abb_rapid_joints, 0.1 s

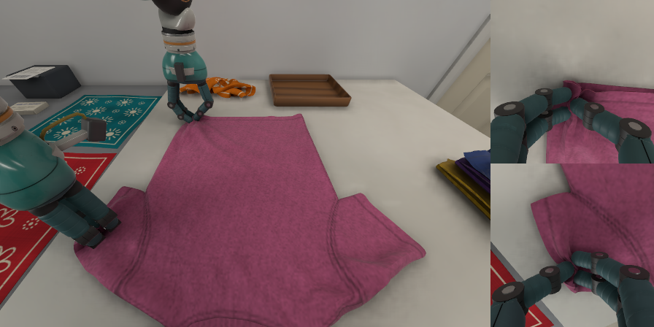R joints 100 -10 -96 65 -83 69 30, 299 207 815, -2 -4 -100, -45 -89 5, 0, tips 0 -7 141, 12 8 143, -12 8 143. L joints 88 25 -97 44 -78 69 -55, 590 132 816, 1 4 -100, -1 -100 -4, 0, tips 0 6 141, 12 -9 144, -12 -9 144. Torso joints 488. Base. Head 0 45. Camera 189 0 1048, 71 0 -71, 0 -100 0
T_ROB_R: MoveAbsJ [99.7,-9.7,-96.5,64.9,-83.3,69.3,29.5], vmax, fine, tool0;
T_ROB_R: g_MoveTo 0.0;
T_ROB_R: Set_thumb [0.0,-6.8,141.2];
T_ROB_R: Set_index [11.5,7.5,143.2];
T_ROB_R: Set_middle [-11.5,8.1,143.1];
T_ROB_L: MoveAbsJ [88.1,25.1,-97.3,44.1,-77.7,69.3,-55.1], vmax, fine, tool0;
T_ROB_L: g_MoveTo 0.0;
T_ROB_L: Set_thumb [0.0,6.4,141.5];
T_ROB_L: Set_index [11.5,-8.8,143.9];
T_ROB_L: Set_middle [-11.5,-8.6,143.6];
Set_torso [488.2];
Set_base [0.0,0.0,0.0];
Set_head [0.1,45.1];

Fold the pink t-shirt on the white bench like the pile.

T_ROB_R: MoveAbsJ [99.6,-9.6,-96.6,65.1,-83.3,69.2,29.6], vmax, fine, tool0;
T_ROB_R: Set_thumb [0.0,-2.7,140.1];
T_ROB_R: Set_index [11.5,4.3,142.8];
T_ROB_R: Set_middle [-11.5,4.8,143.0];
T_ROB_L: MoveAbsJ [87.9,24.7,-97.3,43.5,-77.6,69.3,-55.4], vmax, fine, tool0;
T_ROB_L: Set_thumb [0.0,2.1,140.4];
T_ROB_L: Set_index [11.5,-3.3,142.4];
T_ROB_L: Set_middle [-11.5,-4.1,142.6];
Set_base [0.1,0.0,0.0];
Set_head [0.1,45.0];
